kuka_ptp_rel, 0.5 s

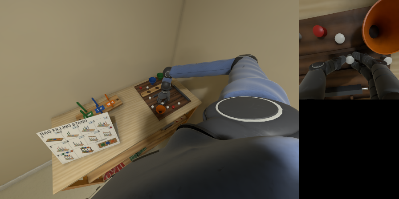R joints 54 69 -81 113 -71 -22 51, 546 -465 35, 1 -1 -100, 21 98 -1, 14, tips 0 -20 176, 15 17 178, -15 17 178. Torso joints 921. Base. Head -31 53. Camera 119 -48 868, 51 -31 -80, -52 -85 0

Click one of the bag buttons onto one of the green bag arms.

GRIP(0.0)
SET_thumb({thumb_x 0.0, thumb_y 7.2, thumb_z -4.4})
SET_index({index_x 0.0, index_y -7.1, index_z -3.9})
SET_middle({middle_x 0.0, middle_y -6.5, middle_z -3.0})
